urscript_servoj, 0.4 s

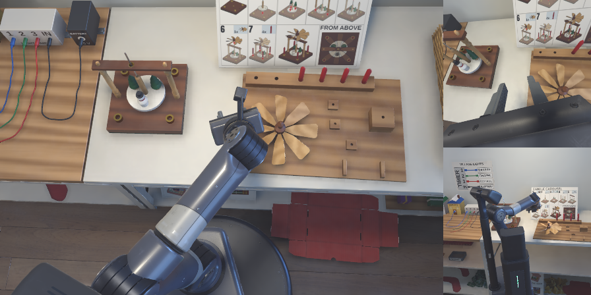R joints 55 -11 97 35 68 -62, 350 -203 209, 68 -3 -73, 0 -100 4, 41. Torso joints 273. Base. Camera -74 -130 1156, 34 -3 -94, -27 -96 -7
servoj([0.9581, -0.1864, 1.6911, 0.6177, 1.1951, -1.0756])
rq_move(159)
set_torso([0.273])
set_base([0.000, 0.000, 0.0000])

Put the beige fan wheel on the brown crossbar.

servoj([1.0212, -0.2258, 1.8323, 0.5609, 0.9686, -0.9267])
